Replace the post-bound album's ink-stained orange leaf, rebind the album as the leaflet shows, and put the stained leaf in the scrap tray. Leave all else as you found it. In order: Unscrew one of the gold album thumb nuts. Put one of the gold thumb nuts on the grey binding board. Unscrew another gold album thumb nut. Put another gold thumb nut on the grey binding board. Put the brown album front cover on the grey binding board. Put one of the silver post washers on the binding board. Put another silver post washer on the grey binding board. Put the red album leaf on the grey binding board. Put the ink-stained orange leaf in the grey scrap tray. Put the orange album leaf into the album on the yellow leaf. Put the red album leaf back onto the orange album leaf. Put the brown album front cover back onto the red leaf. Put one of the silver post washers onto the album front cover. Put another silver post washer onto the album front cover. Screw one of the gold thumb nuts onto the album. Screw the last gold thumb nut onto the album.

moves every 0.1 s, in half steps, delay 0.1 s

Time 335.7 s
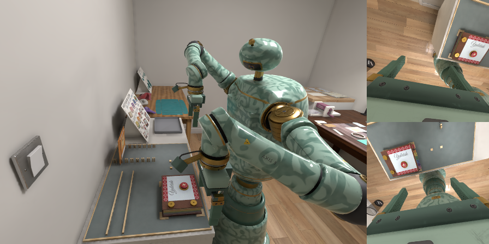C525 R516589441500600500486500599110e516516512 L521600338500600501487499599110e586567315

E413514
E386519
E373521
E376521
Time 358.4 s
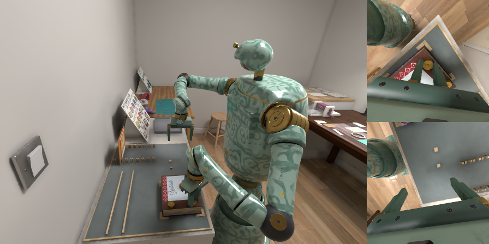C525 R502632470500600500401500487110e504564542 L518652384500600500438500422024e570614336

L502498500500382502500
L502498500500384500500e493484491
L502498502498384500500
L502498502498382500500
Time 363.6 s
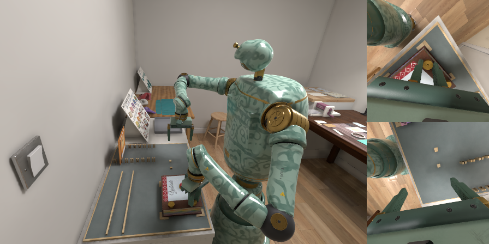C525 R503632470500600500401500487110e504564542 L518652384500600500438500422025e570613336

L500500500500382502500
L500500500500382502500
L500500500500384500500e493486491
L500500500500382500500
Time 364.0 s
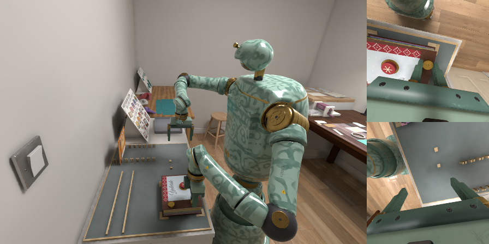C525 R503632470500600500401500487110e504564542 L518652384500600500523500403025e569609333

L500500500498382500500
L500500500498384500500e495488495
L500500500500382502500
L500500500500382502500
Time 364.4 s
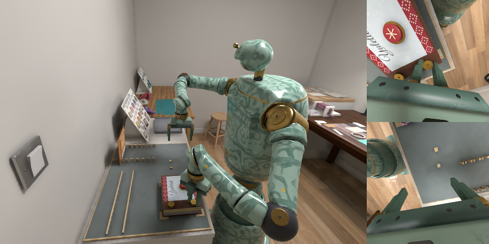C525 R503632470500600500401500487110e504564542 L518652384500600500590500457025e567606331

L500500500498382500500e495490495
L500500500498382500500
L500500500500384502500
L500500500500384502500
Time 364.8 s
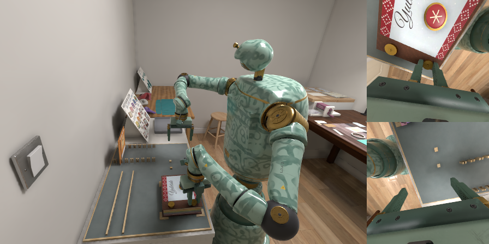C525 R502632470500600500401500487110e504564542 L518652384501600500590500544025e566603330

L500500500498382502500e498494498
L500500500498382500500
L500498500498384500500
L500498500498382502500
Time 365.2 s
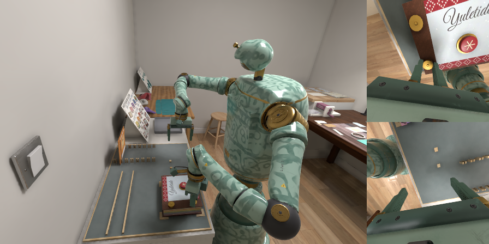C525 R502632470500600500401500487110e504564542 L518652384500600500522500598025e566601329

L500498500498382502500e498494496
L500498500500382500500
L500498500500384500500
L500498502498392500500
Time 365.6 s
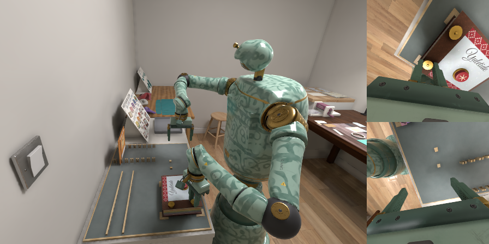C525 R502632470500600500401500487110e504564542 L518652384500600500437500578025e565599328

L500498502498432500500
L500500500500476502500
hold
L502498500500500500500
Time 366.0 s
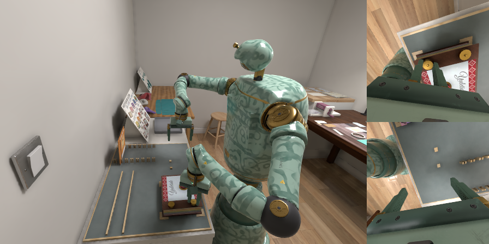C525 R502632470500600500401500487110e504564542 L518651384500600500407500536025e564597327

hold
L500500502
hold
hold
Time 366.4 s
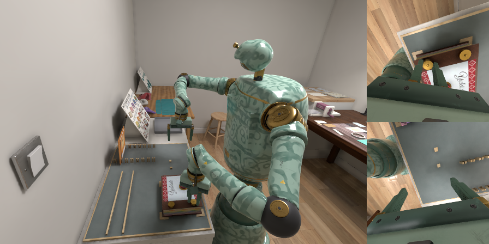C525 R502632470500600500401500487110e504564542 L518651384500600500407500536025e564597327

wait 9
L500498500500544500515
L500498500500590500509
L502500500502604500500
L502500500502604498500
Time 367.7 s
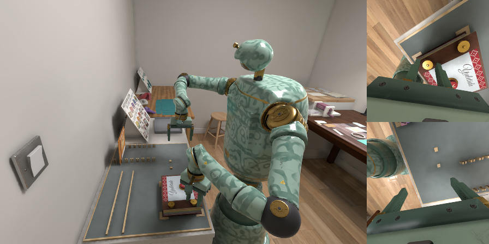C525 R502632470500600500401500487110e504564542 L518651384500600500424500564034e564597327

L500500500500604498500e503512506
L500500500500604500500
L502500500500604500500
L500500500500604500500
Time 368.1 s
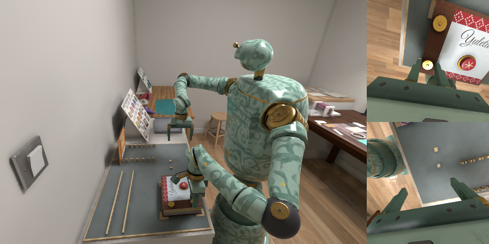C525 R502632470500600500401500487110e504564542 L518652384500600500493500600034e565599328

L500500500500604500500
L502500500500604500500e504514504
L502498500500604500500
L500500500500604500500
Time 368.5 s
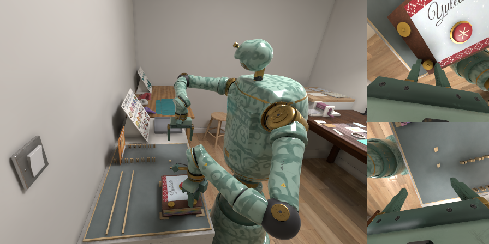C525 R502632470500600500401500487110e504564542 L518652384500600500566500575034e566601329

L500498500500606500500
L502500502500604500500e505512507
L502500502500604500500
L500500500500604500500
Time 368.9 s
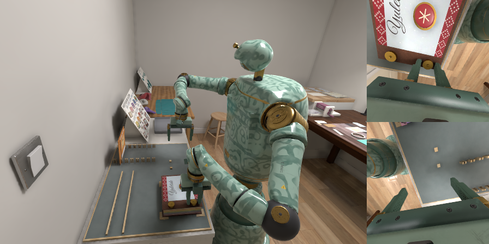C525 R502632470500600500401500487110e504564542 L518652384500600501600500505034e566603330

L500500500500604500500e503514508
L500500500500590500466
L500498500500510500500
L500498500498426500500
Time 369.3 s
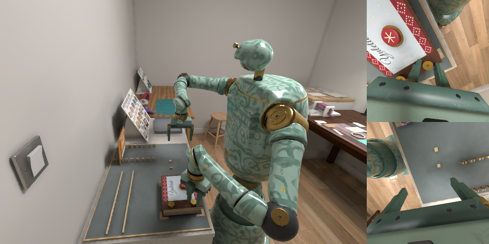C525 R502632470500600500401500487110e504564542 L518652384500600501576500435024e567606331

L502500500498388500500e497490494
L502500500500382502500
L500498500500382502500
L500498500500382500500
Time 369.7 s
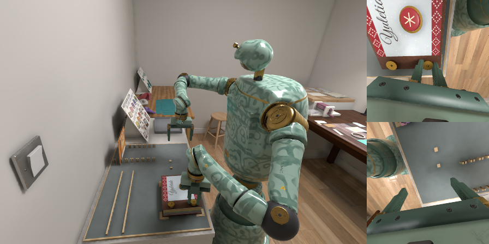C525 R502632470500600500401500487110e504564542 L518652384500600500600500500023e567604330

L500498500500382500500e496492496
L502498500500384500500
L502498500500384500500
L502500500500382500500
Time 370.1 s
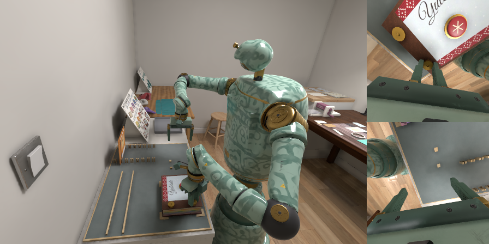C525 R502632470500600500401500487110e504564542 L518652384500600500563500578023e565601329

L502498500500382500500e498494498
L502498500500382500500
L502498500500382502500
L502498500500384502500
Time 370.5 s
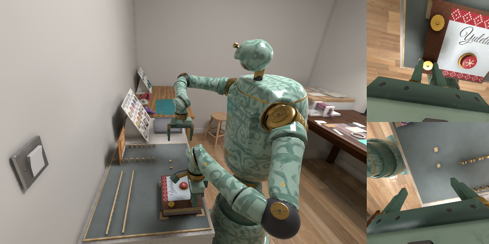C525 R502632470500600500401500487110e504564542 L518652384500600500478500597023e565599328

L502500502500384500500
L502500502500390500500
L502498502500432500500
Le502504502
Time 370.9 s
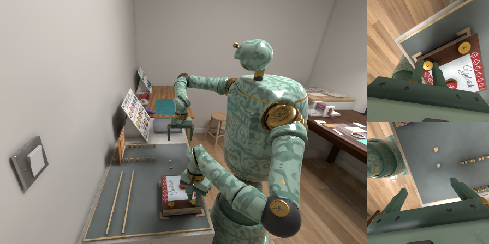C525 R502632470500600500401500487110e504564542 L518652384500600500411500546023e564596327

hold
L500500502500500500500
hold
hold
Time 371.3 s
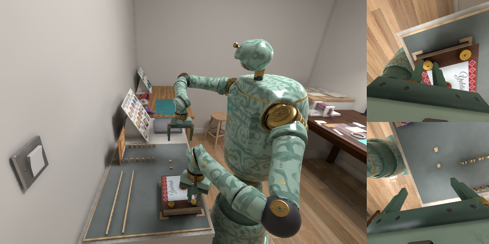C525 R502632470500600500401500487110e504564542 L518652384500600500407500536023e564597327

L502498502
L502494502
L500490502
L500488502
L502488500
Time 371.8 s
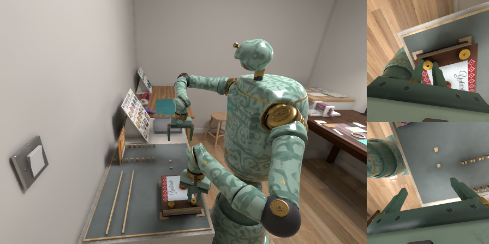C525 R502632470500600500401500487110e504564542 L518650384500600500407500536023e564597327

L502488500
L500490500
L500494500
hold
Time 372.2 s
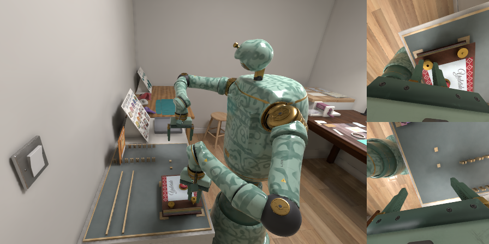C525 R502632470500600500401500487110e504564542 L518648384500600500407500536023e563595327

hold
L494492499500508500500
L482486500500522500500
L456490499500548500500
L433496498500574500500
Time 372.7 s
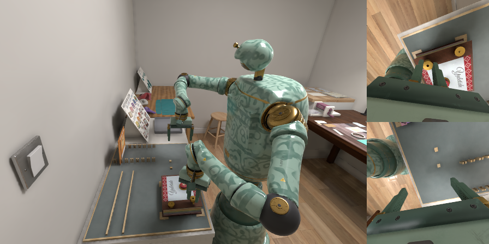C525 R503632470500600500401500487110e504564542 L516647384500600500410500544023e562595327

L419500496500588500500
L413500496500594500500e456526539
L413498496500598502500e455528546
L413498496500598502500e455522548
